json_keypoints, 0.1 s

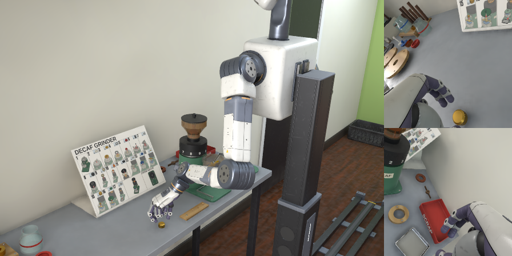R 437 -371 291, 0 0 -100, 82 57 0, 26, tips 15 26 124, 24 67 125, 7 67 125, -10 40 66, -21 39 60. L 314 338 43, 0 0 -100, -54 -84 0, 38, tips 15 -20 125, 24 -73 125, 6 -73 126, -10 -40 66, -21 -39 59. Base. Camera -642 1353 961, 58 -73 -36, -77 -63 3
{"right": {"points": [437.4, -371.2, 411.3, 418.2, -384.7, 291.3, 456.4, -358.2, 291.2], "thumb": [15.2, 25.9, 124.3], "index": [24.0, 67.4, 125.4], "middle": [6.5, 67.4, 124.8], "ring": [-10.1, 40.0, 65.8], "little": [-21.1, 39.3, 59.8]}, "left": {"points": [313.9, 338.0, 162.5, 297.9, 313.6, 42.5, 329.2, 362.4, 42.5], "thumb": [15.1, -20.1, 124.6], "index": [23.8, -72.8, 124.9], "middle": [6.1, -73.4, 125.5], "ring": [-9.9, -40.1, 66.2], "little": [-21.0, -39.1, 59.4]}, "base": [0.0, 0.0, 0.000]}

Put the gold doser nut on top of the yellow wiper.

{"right": {"points": [437.6, -370.8, 411.4, 418.3, -384.4, 291.5, 456.7, -357.8, 291.4], "thumb": [15.2, 26.0, 124.3], "middle": [6.5, 67.3, 124.8], "ring": [-10.1, 40.0, 65.9], "little": [-21.6, 39.2, 59.2]}, "left": {"points": [314.0, 337.3, 159.1, 297.9, 313.0, 39.1, 329.3, 361.8, 39.1], "thumb": [14.5, -20.4, 123.9], "index": [23.8, -72.9, 125.0], "middle": [6.1, -72.9, 124.8], "ring": [-10.0, -40.1, 66.2], "little": [-20.6, -39.1, 59.5]}}
